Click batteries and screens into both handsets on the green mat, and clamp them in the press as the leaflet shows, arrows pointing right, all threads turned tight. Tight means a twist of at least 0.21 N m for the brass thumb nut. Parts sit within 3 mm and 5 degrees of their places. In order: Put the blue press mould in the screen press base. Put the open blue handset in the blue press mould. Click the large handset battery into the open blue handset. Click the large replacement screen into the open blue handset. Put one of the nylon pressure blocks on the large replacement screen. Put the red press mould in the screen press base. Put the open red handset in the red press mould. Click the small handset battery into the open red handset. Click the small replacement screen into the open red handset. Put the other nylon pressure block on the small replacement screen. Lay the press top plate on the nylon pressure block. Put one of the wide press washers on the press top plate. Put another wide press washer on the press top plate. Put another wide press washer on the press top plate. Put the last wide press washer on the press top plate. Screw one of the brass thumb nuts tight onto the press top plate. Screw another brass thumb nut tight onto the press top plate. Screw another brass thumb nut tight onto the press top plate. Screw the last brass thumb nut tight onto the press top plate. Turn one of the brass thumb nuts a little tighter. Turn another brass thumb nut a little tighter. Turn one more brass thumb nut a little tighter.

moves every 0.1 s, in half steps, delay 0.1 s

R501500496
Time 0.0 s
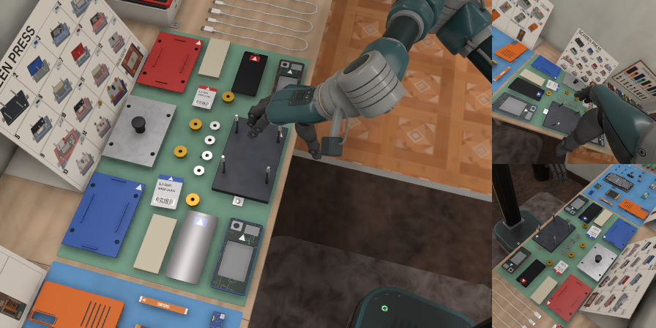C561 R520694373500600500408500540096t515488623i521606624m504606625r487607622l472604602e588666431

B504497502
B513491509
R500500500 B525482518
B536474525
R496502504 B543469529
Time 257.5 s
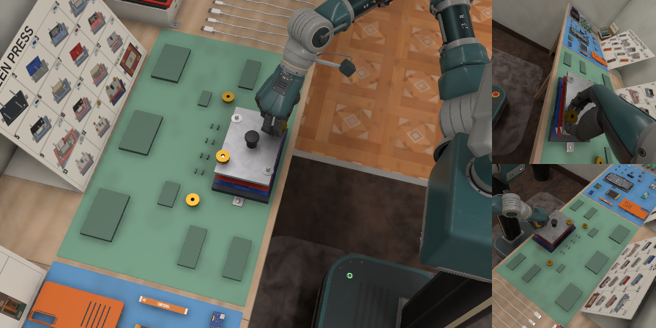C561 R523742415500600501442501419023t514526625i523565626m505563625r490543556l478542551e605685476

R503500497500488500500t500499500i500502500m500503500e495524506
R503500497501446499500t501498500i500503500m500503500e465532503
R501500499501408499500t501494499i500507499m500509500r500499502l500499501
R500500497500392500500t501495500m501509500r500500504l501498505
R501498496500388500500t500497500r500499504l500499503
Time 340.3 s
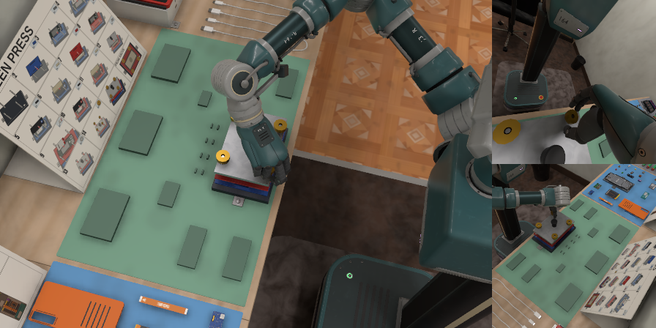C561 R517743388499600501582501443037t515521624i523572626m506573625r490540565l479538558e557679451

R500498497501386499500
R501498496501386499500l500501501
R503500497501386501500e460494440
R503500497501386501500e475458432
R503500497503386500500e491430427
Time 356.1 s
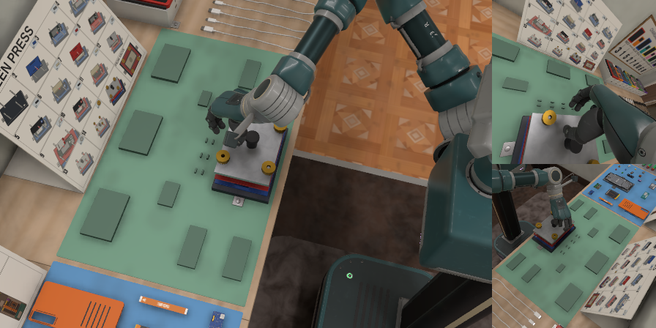C561 R494736403501600501414500550038t515521624i524573626m506573626r490541566l479539559e568669456

R494500473499398501500
R493502475499400501500
R493504478497424500500e515528522
R495508479497462500500e499514504
R495514479
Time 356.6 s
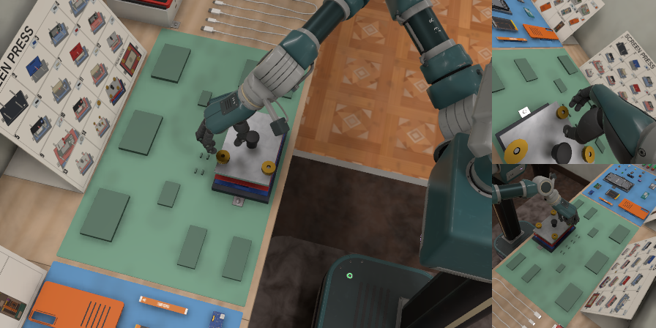C561 R493737397500600501404500472038t515521624i524573626m506573626r490541566l479539559e573676463

R496520483
R498522490500500500500
R501522493
R501518496
hold
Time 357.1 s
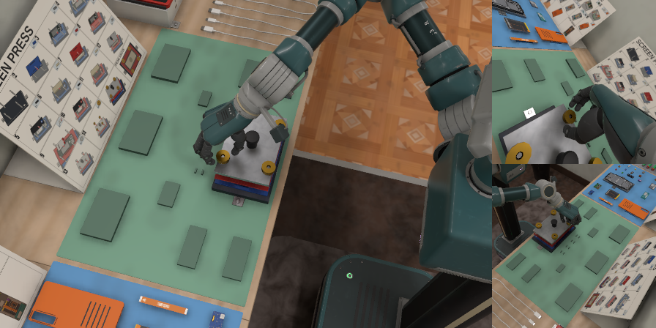C561 R492742394500600501404500471038t515521624i524573626m506573626r490541566l479539559e570679462

hold
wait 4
R501498496
hold
hold
hold
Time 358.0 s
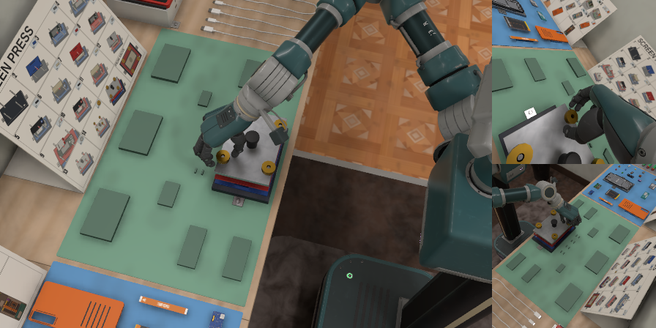C561 R492742394500600501404500471038t515521624i524573626m506573626r490541566l479539559e570679462

R501498499500502500500t500506500i500494500m500494500
R500498497500504500500t500511500i500489500m500489500
R500500497500504500500t501512498i499494499m500494498r500500499l500500499
R500500497500504500500t502527491i498488496m500488495r500500497l500500498
R500500497500504500500t505542480i497483493m499484491l500500497
R500498497501510501500t506544477i497480492m499482491r500500497
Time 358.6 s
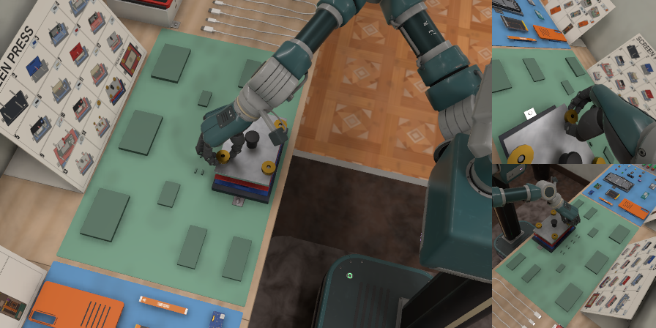C561 R492743394501600501403501475021t514528624i523565624m506564624r490541564l479539558e570678462

R497498497501542501500t507544476i497477491m499480491r500500497l501500498e484494488
R497498497500578500500r500500497l501501498
R497498497500602500500r500500497l501501498
R497498497503612500500t507542478m500482492r500500497l500500498
R499498499504616501500t506539481i497480493m500484493l500500498e430466413
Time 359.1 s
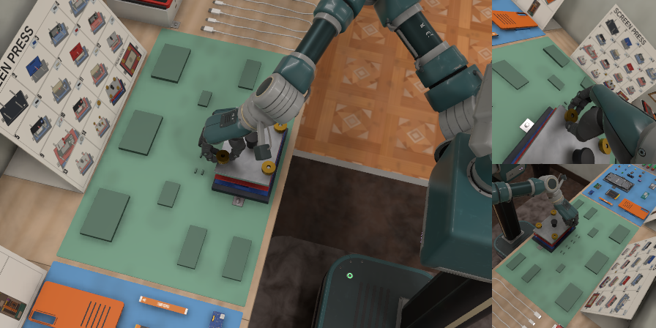C561 R492742394501600500405501530019t514529624i524564624m505562624r490540560l479540555e560674452

R499498499504618501500t506536484i497483494m500486494r500501497l500500498
R500498500501618501500t506532487i497485495m500488495l500501498
R500498500501618501500t506528489i497487495m500489495
R500500500503618500500t506525491i498489496m500491496r499501499l500501499e451504420
R500500500503618500500t506524492i499490497m500492497
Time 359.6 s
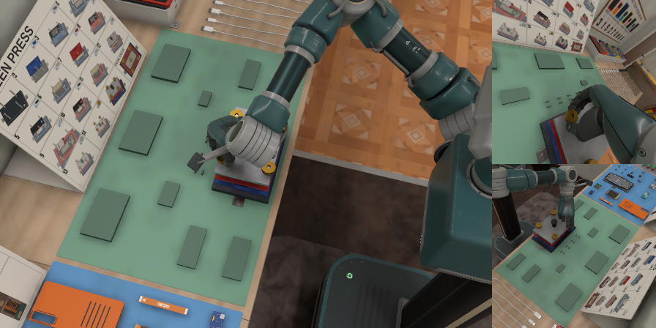C561 R492742394500600500477500597020t513528624i523564625m506563624r491541557l479541552e545671431

R501498499501618501500t506526491i499489497r499501499l500501499e465518444
R503498500501618501500t506530488i498486495m500489495r500501499
R503500500500618500500t506533486i497484494m500487494
R503500500500618500500t507534486m500486494
R503498500500618500500t507536484i497483493m499485493r500501500
